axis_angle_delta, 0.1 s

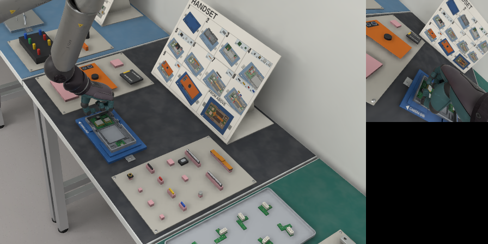R 450 76 39, 0 0 -100, 100 0 0, 5, tips 18 32 106, 18 61 108, 7 43 74, -10 40 66, -21 39 60. Base. Camera -64 -952 979, 48 59 -64, 81 -58 7

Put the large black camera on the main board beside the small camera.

position: -0.1 0.0 1.4; rotation: 0.14 0.91 0.40 0.1; gripper: 0.5; thumb: 0.0 -0.1 0.0; index: 0.0 0.0 0.0; middle: 0.0 0.0 0.0; little: 0.0 0.0 0.0
